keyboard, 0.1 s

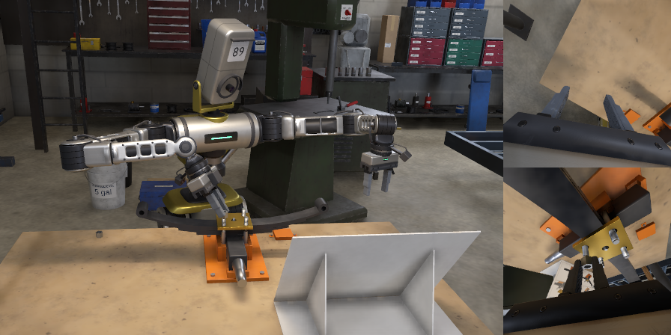R -63 559 1222, 52 84 -17, 31 0 95, 18. L 407 539 1374, 0 100 0, -88 0 -48, 64. Base. Camera 720, 1 33 94, 100 -3 0

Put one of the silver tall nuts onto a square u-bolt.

R> f3 x18
